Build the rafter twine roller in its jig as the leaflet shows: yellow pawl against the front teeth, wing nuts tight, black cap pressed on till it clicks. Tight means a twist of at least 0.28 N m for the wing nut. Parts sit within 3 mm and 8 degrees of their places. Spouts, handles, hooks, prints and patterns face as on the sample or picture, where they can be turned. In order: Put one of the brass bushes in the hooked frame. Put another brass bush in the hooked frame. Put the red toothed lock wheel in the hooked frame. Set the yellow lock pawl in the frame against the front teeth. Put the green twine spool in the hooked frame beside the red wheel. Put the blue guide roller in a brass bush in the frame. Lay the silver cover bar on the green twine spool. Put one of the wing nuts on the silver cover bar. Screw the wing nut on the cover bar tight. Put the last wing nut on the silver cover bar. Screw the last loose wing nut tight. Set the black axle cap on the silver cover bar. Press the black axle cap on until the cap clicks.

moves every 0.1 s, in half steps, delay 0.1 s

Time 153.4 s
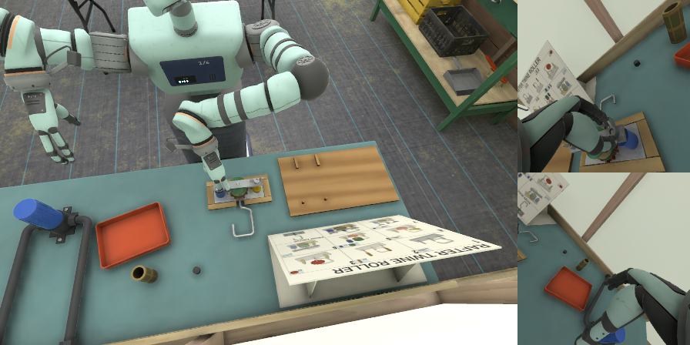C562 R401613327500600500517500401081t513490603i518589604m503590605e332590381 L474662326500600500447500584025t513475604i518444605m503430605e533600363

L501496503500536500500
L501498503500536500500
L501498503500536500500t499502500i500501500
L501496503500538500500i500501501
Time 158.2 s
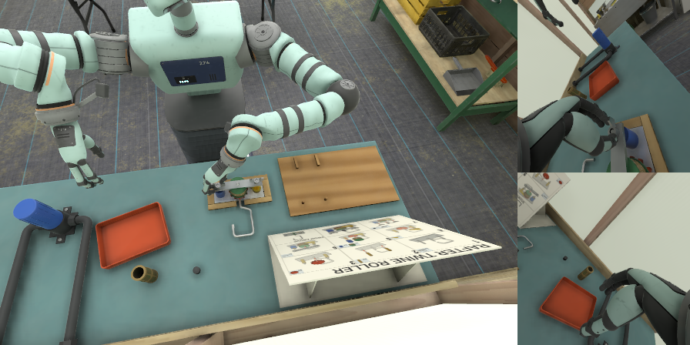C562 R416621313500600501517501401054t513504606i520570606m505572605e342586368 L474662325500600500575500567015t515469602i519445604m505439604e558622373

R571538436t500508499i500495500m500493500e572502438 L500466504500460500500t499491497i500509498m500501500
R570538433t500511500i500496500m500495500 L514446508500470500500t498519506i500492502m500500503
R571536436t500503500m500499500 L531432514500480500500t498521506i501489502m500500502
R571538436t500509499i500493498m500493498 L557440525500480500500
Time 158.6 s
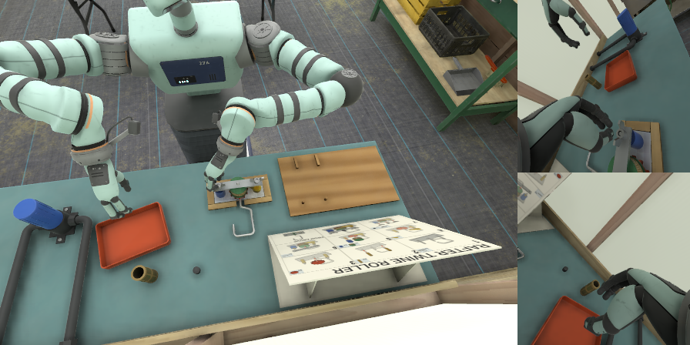C562 R431630298500600501517501401037t513513605i520561606m505563605e357587354 L476654326500600500554500584012t513469603i520447605m505441605e557614374

R571538434t500501500i500499500m500498500 L580452532500476500500i500497500
R571538434t500504500 L589460535500474500500
R571538434t501514497i500495499m500494498 L591462536500472500500
R570538433t500502500i500501500m500501500 L591462536501472498500
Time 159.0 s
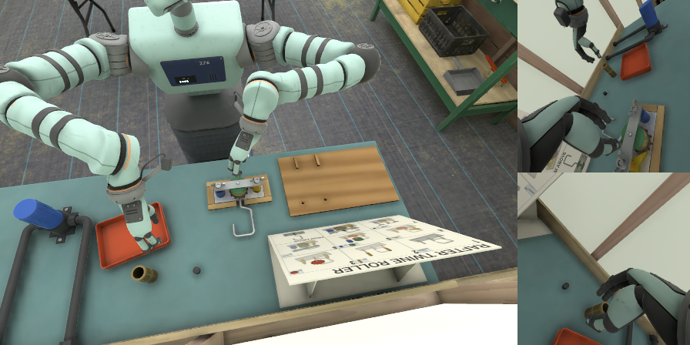C562 R447639283500600501517501401030t513517604i520559605m505560605e375592344 L493644332499600499538501593026t512480605i520441605m505442605e567606386

R566538436 L591462536501472498500
R556548447 L591462536503472499500
R540558460 L589462535503472499500
R520566478 L590462533501472498500
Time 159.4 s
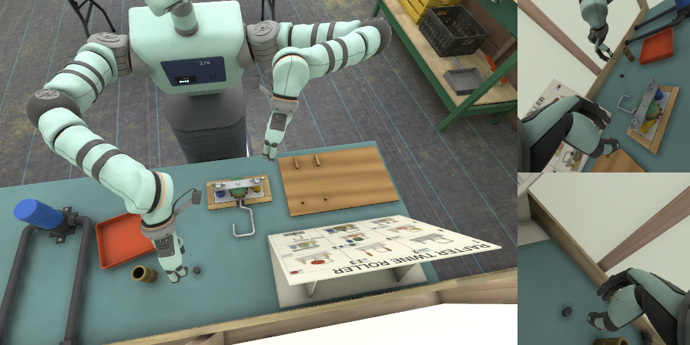C562 R462652269499600501517501401029t513518604i520560605m505561605e398604338 L516635341500600500515500599026t512480605i520441605m505442605e577600411

R504568495 L589462535501474498500
R497568501 L589460537501474498500
R495564502 L587462535500472500500
R497548503 L583470531500474500500
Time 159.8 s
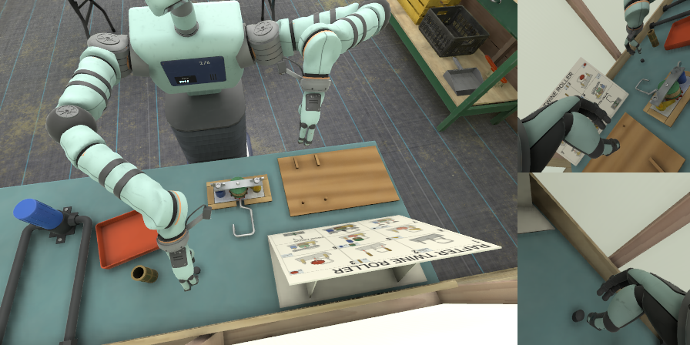C562 R462666268500600500517500401029t513518604i520560605m505561605e399610336 L533628347500600499497501600026t512480605i520441605m505442605e579599426

R499528502 L571478528501478498500
R499510502 L540494518501486498500
R497500503 L512510507
L499510502
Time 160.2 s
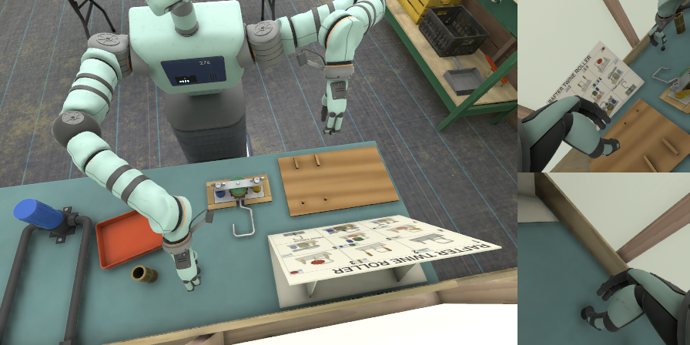C562 R463671268500600500517500401029t513518604i520560605m505561605e399615336 L546626352499600499483500599026t512480605i520441605m505442605e579599438

hold
hold
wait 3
L494496500
hold
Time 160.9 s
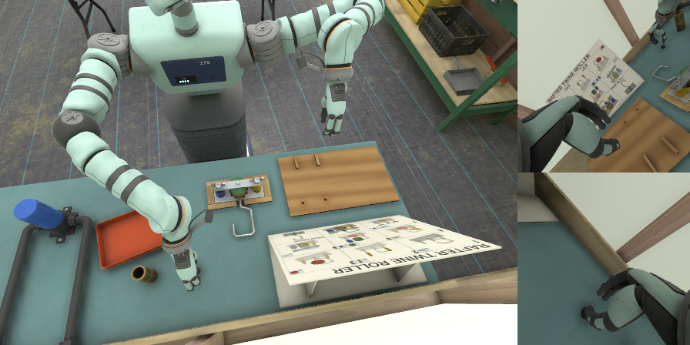C562 R463671268500600500517500401029t513518604i520560605m505561605e399614336 L546627352500600500483500599026t512480605i520441605m505442605e579599438

L495496502
hold
hold
R495506507
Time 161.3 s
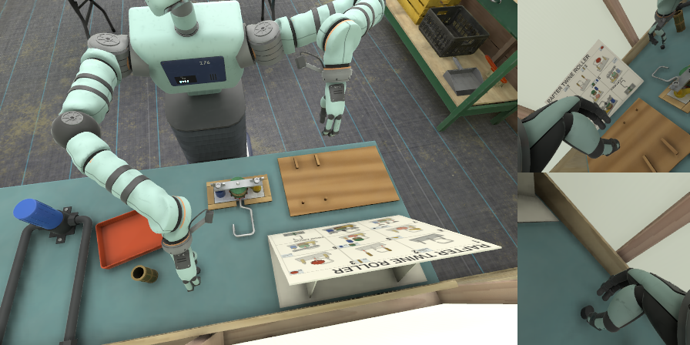C562 R462671268500600500517500401029t513518604i520560605m505561605e399614336 L545627352500600500483500599026t512480605i520441605m505442605e579599438

R494516510
R494520509
R497520503
R499514502
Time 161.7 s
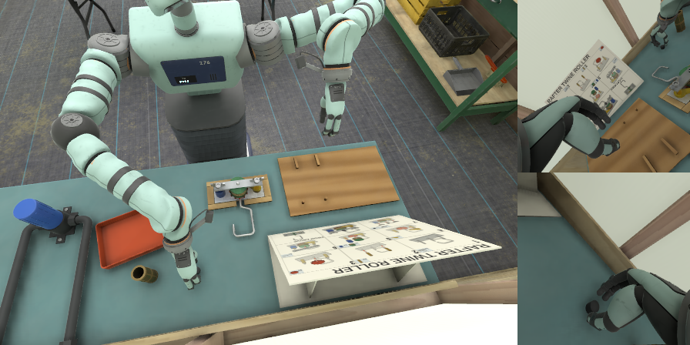C562 R462676269500600500517500401029t513518604i520560605m505561605e398617336 L545627352500600500483500599026t512480605i520441605m505442605e579599438

R499508504
R497502503
hold
hold
hold
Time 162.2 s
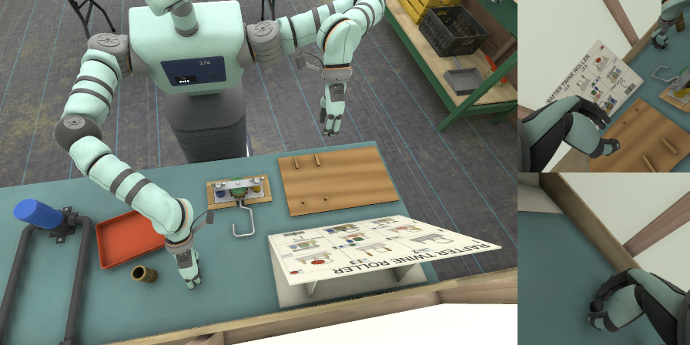C562 R462678269500600500517500401029t513518604i520560605m505561605e398617335 L545627352500600500483500599026t512480605i520441605m505442605e579599438

Rt500504500i500495500m500495500
hold
Rt500504500i500495500m500495500
Rt500504500i500495500m500495500
Rt500504500i500495500m500495500
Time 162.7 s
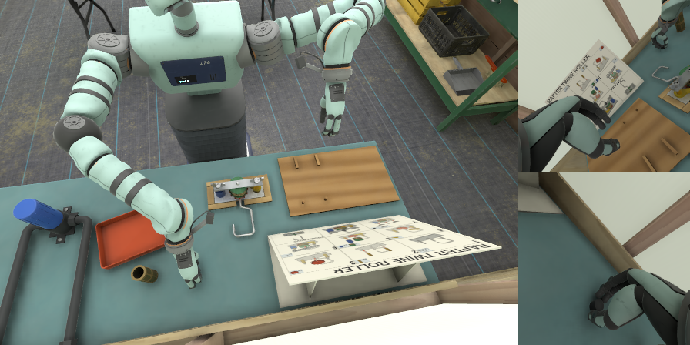C562 R462678269500600500517500401020t513522604i520555605m505555605e398617335 L545627352500600500483500599026t512480605i520441605m505442605e579599438

Rt500504500i500495500m500495500
Rt500504500i500494500m500495500
Rt500501500i500499500m500499500
Rt500507498i499497498m500498498
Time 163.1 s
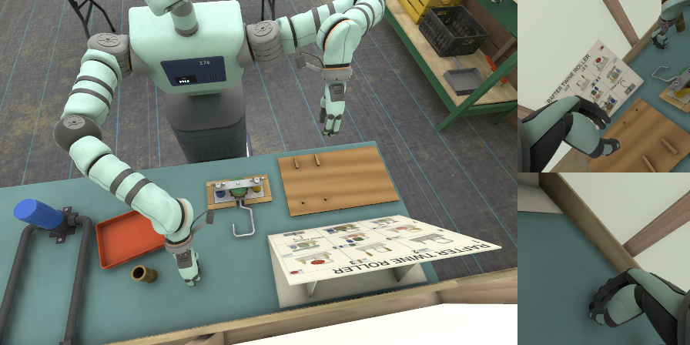C562 R462677269500600500517500401014t513524605i520550606m506551606e398617335 L545627352500600500483500599026t512480605i520441605m505442605e579599438

Rt501514495i499495497m499495497
Rt502517494i499493497m499493497
hold
R499488504i498492498m500492497
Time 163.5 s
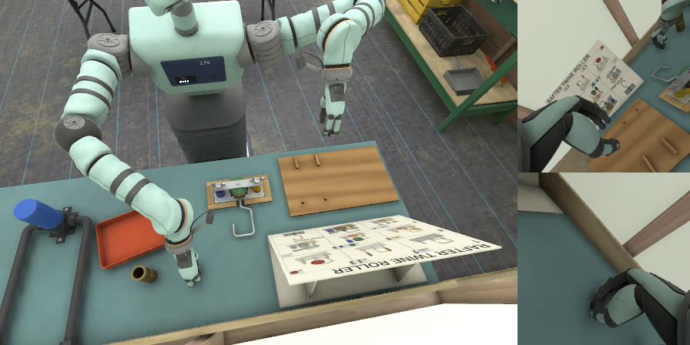C562 R462678269500600500517500401011t513527604i520550605m505551605e398617335 L545627352500600500483500599026t512480605i520441605m505442605e579599438

R499470504t500509498i499494499m500494498
R497448501i499494498
R497428501
R497416503
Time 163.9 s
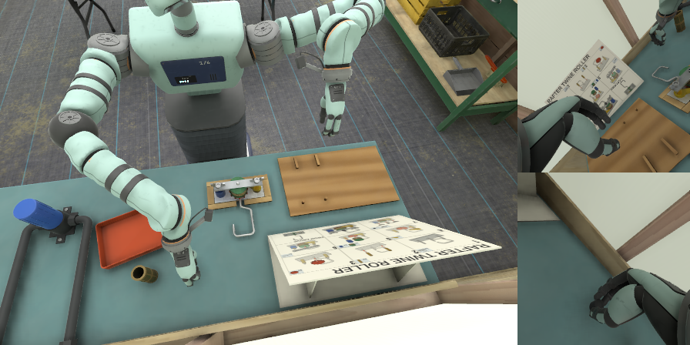C562 R462670269500600500517500401012t513526604i520549605m505551605e398614336 L545627352500600500483500599026t512480605i520441605m505442605e579599438

R499412504
R500412506
R502414512
R512432535500502500500
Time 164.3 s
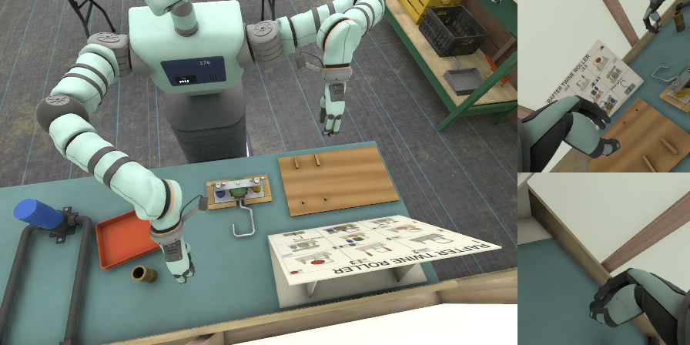C562 R462651270500600500517500401012t513526605i520549605m505550605e398604338 L545627352500600500483500599026t512480605i520441605m505442605e579599438

R525464568
R534490589t501512496e495480507
R536502594t501514495i499494498m500494497
R537508596t501515495m500493497
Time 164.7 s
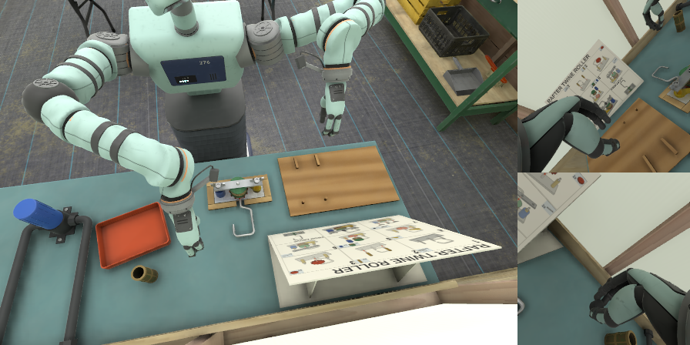C562 R469645284500600499516499401011t513526604i520549605m505551605e397596340 L545627352500600500483500599026t512480605i520441605m505442605e579598438

R537510596t501515495i498493498
R537508596
R539506597
R539508597
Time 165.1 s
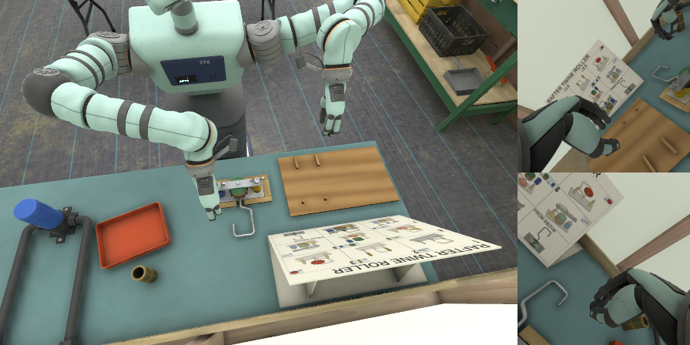C562 R479648308500600499516499401011t513526604i520549605m505551605e401591342 L545627352500600500483500599026t512480605i520441605m505442605e579598438

R537508596
R533516586t501512496i499493497m500494497
R525528568t501511497i499494498
R515532543t501510497i499495498m500495498
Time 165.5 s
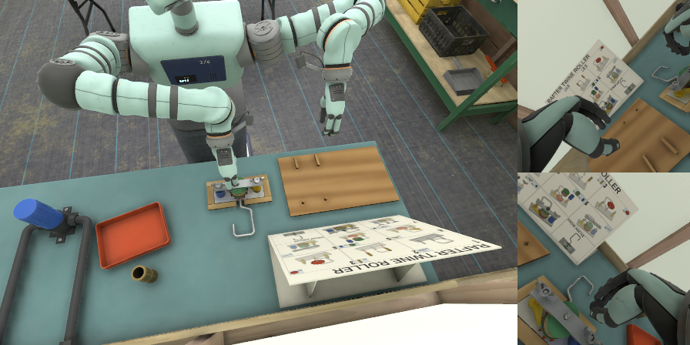C562 R486651324500600500516500401011t513526604i520549605m505551605e407589344 L545627352500600500483500599026t512480605i520441605m505442605e579598438

R505528519
R499516504
R497504501
hold
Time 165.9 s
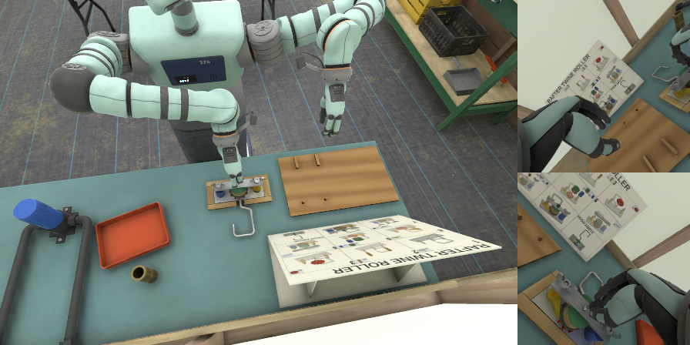C562 R487657328500600500516500401012t513526604i520549605m505551605e411591344 L545627352500600500483500599026t512480605i520441605m505442605e579598438

hold
hold
hold
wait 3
R502508501
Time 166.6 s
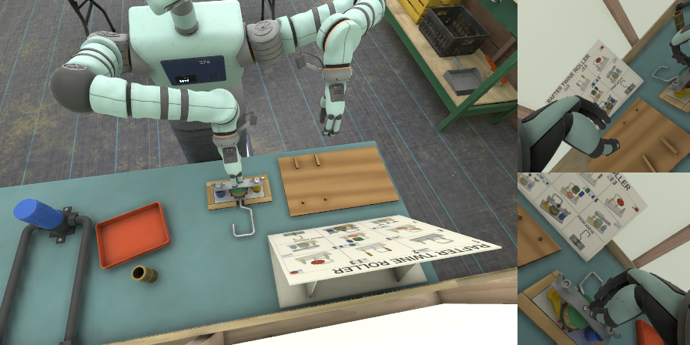C562 R487656328500600500516500401012t513526604i520549605m505551605e411591344 L545627352500600500483500599026t512480605i520441605m505442605e579598438

R505520498e509524493
R503520499e507524492
R498514499
R497510501
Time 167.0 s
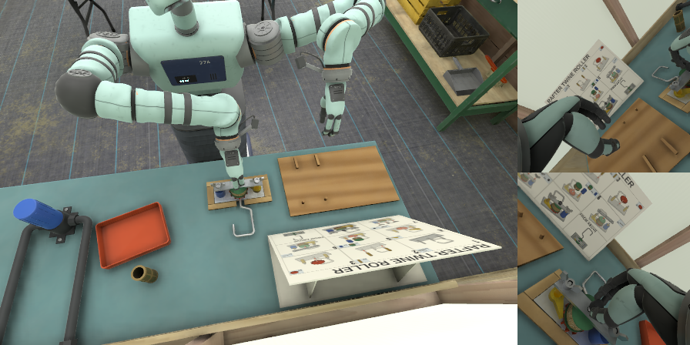C562 R488660328500600500516500401012t513526604i520549605m505551605e412594343 L545627352500600500484500599026t512480605i520441605m505442605e579599438

R497508503
hold
hold
hold
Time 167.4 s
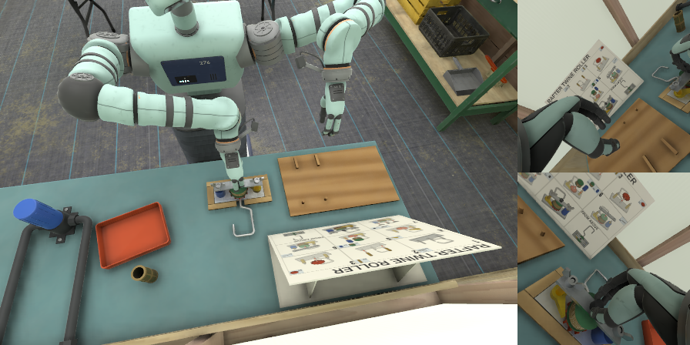C562 R488662328500600500516500401012t513526604i520549605m505551605e413595343 L545627352500600500483500599026t512480605i520441605m505442605e579599438

hold
Rt500508498i499496499m500496498
Rt500503499i500499499m500499499
Rt500499500i500501500m500501500
Rt500499500i500501500m500501500
Rt500498500i500502500m500502500
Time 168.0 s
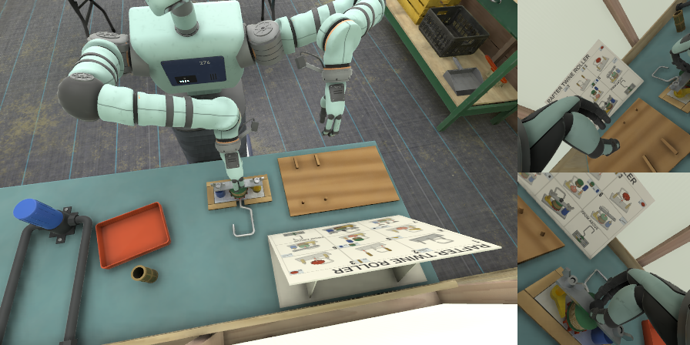C562 R488662328500600500516500401014t513525604i520550605m505552605e413595343 L545627352500600500483500599026t512480605i520441605m505442605e579599438

Rt500498500i500503500m500503500
Rt500494500i500507500m500507500
Rt500492500i500510500m500509500
Rt500494500
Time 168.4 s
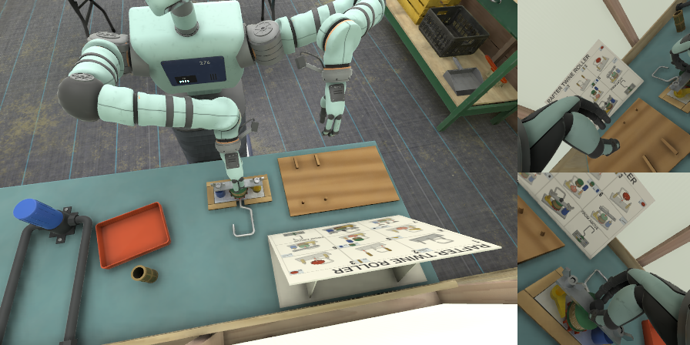C562 R488662327500600500516500401024t513520604i520556605m505557605e413595343 L545627352500600500483500599026t512480605i520441605m505442605e579599438

Rt500497500i500505500
hold
hold
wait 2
R499492502
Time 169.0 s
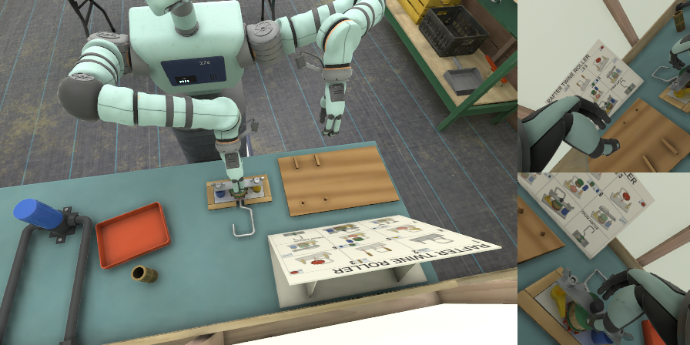C562 R488662328500600500516500401034t512516604i520562605m506562605e413595343 L545627352500600500483500599026t512480605i520441605m505442605e579599438

R499482502
R496472505
R490474513
R487482523
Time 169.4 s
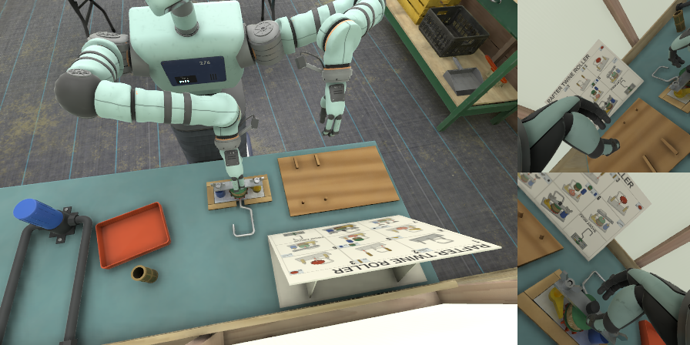C562 R488658329500600500516500401034t512516604i520562605m506562605e412593344 L545627352500600500483500599026t512480605i520441605m505442605e579599438

R485492526
R487500523
R492502514
hold
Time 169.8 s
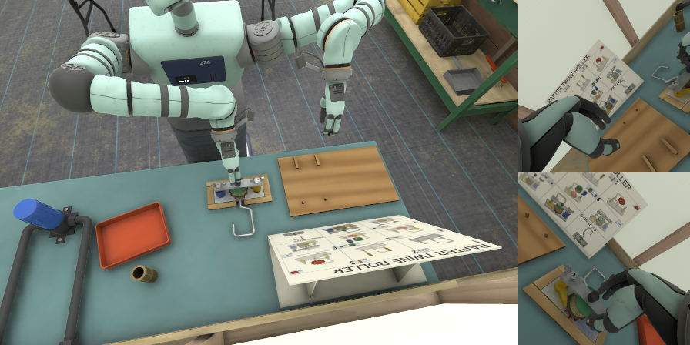C562 R485658333500600500516500401034t512516604i520562605m506562605e411591344 L545627352500600500483500599026t512480605i520441605m505442605e579599438

hold
hold
R497500501
R497506501
R497508501
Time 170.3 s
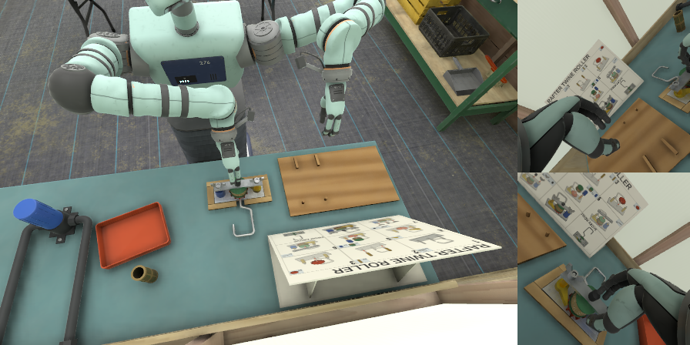C562 R485659333500600500516500401034t512516604i520562605m506562605e411592344 L545627352500600500483500599026t512480605i520441605m505442605e579599438

R497506501
R497508503
R497510503
R497512501
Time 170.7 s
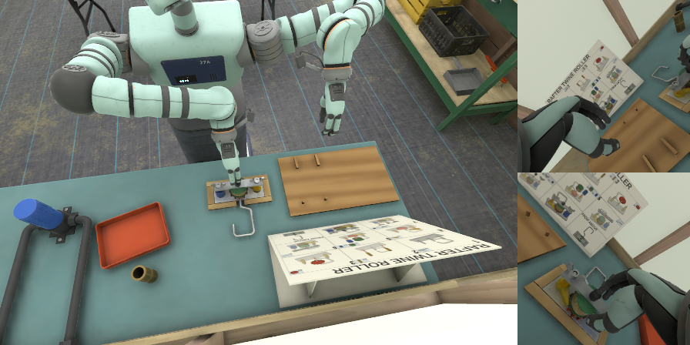C562 R485659333501600499516499401034t512516604i520563605m506562605e411592344 L545627352500600500483500599026t512480605i520441605m505442605e579599438

R497516501
R497518501
R497520503i500501501
hold
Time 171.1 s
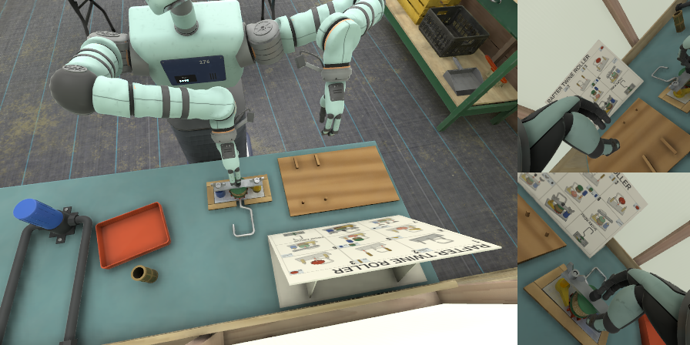C562 R486660333501600498516498401034t512516604i520562604m506562605e411592344 L545627352500600500483500599026t512480605i520441605m505442605e579599438

R497520501i501501502
hold
hold
R497508503504500501500t500497500i501506502m500503500
R497494503502500501500t500491500i501513501m500509500
